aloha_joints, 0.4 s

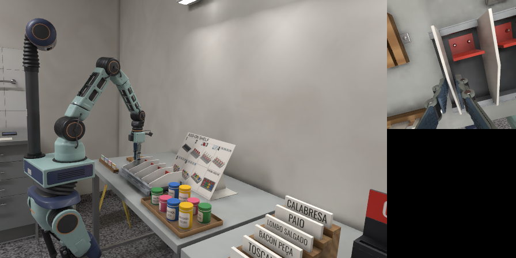R joints 1 28 10 116 -9 37 28, 454 60 941, -1 -1 -100, -21 -98 1, 18. Torso joints 406. Base. Camera -477 -1231 1382, 74 66 -14, 67 -74 5
[0.009, 0.486, 0.183, 2.033, -0.151, 0.644, 0.482, 0.13, 0.406, 0.000, 0.000, 0.000]

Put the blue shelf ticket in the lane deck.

[0.015, 0.388, 0.228, 2.005, -0.131, 0.770, 0.407, 0.22, 0.406, 0.000, 0.000, 0.000]
